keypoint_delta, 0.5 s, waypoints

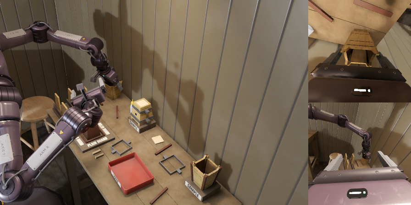R -245 704 1048, -23 7 97, 90 -36 24, 110. L -193 955 1457, 28 91 31, -73 0 68, 110. Base. Camera 1037, 2 59 81, 100 -4 0

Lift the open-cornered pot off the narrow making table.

R500500500500500499500500499 L500500501531501472471500525 B500500500
